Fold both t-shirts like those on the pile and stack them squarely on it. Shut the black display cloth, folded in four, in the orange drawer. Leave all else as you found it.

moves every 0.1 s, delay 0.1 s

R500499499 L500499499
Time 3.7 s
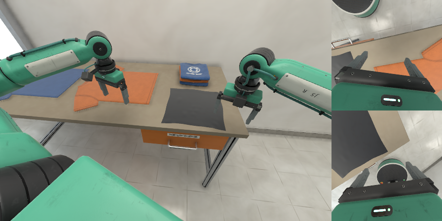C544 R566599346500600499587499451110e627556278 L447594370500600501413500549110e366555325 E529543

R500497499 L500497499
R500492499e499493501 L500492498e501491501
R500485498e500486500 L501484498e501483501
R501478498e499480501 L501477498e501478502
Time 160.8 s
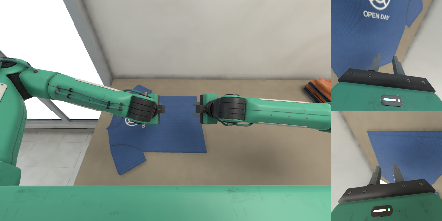C552 R534624349471575559500562421034e641579299 L494623349519577560499439579035e393564329 E500552

hold
hold
hold
R501499502499500499500 L497499503499500500500
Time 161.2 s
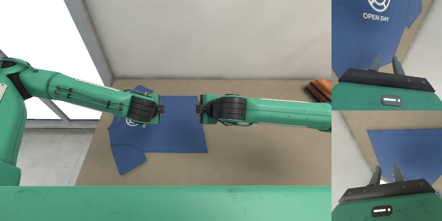C552 R534624349471575559500562421034e640579299 L493623349519577560500439579035e392564328 E500552

R501499505498501499500 L492500508498500501500
R502500510496501498500 L488500514496499501500
R503501513495501497500 L486501519495499502500
R505502518493502496500 L482502525494499502500
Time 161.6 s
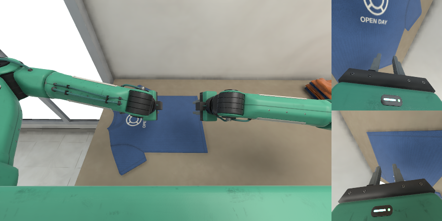C552 R535624352473578556501558419034e640578300 L490623353518580557500442581035e390563327 E500552

R506504521492502496500 L478503531492499503503
R507506524491502495500 L476505535491499503500
R508508525490503494500 L475506537490499503500e492492496
R507509524489503494500 L476508537490499503500
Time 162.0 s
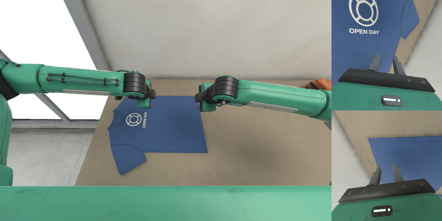C552 R538627361480586547501548412034e637576305 L481626367513587547501452588038e384561324 E500552

R507510524489503495500 L477508537490499504500
R507511523489502495500 L478510536490499504500
R507512523490502494503 L479510535490499504500
R507513522490503494500 L480512534490499503500
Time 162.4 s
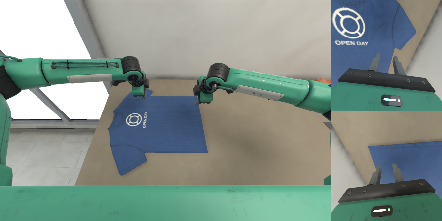C553 R541632371489594532501533405035e630575311 L472630383508594534502466594038e385560324 E500552

R506514522490503494500 L482512534490499503503
R506513521490503494500e488502510 L483513533490498504500e523506513
R506514520490502495500e478500517 L485513532490498504500e529506513
R505516520491501496500 L486515532491499503500
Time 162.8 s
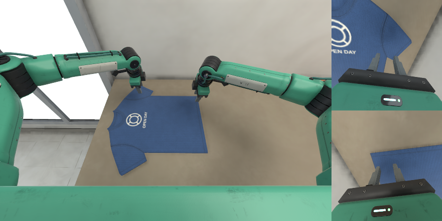C553 R544638381498598518499518402037e623575318 L464636397502598519501481598041e391562328 E500552

R504518519492501498500 L487518531492500502500
R503520517493501500500 L489523529493500501500
R503520515494500500500 L491524526494500500500
R502517512496500500500 L494522520495500500500
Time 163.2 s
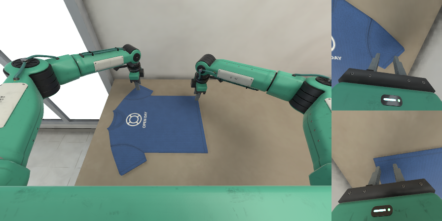C553 R545646389500600506498506400037e614577323 L459644410500600506501494600041e403567332 E500552

R502514509497500500500 L495518516496500500500
R501511505497500500500 L497513511498500500500
R501507503 L498509507499500501500
R500503501 L499504503
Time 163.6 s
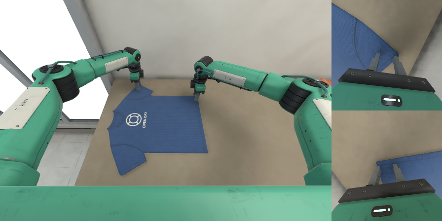C553 R546652392500600500499500400037e609580325 L457652417500600500501500600041e415574335 E500552

R500500500 L499501500500500500500
R500499499500500500500
hold
hold
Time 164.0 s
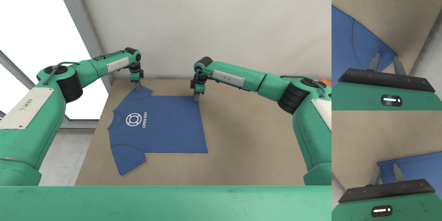C553 R546653393500600500499500400037e608580325 L457653418500600500501500600041e417575336 E500552

hold
L500498498
L500498497
hold
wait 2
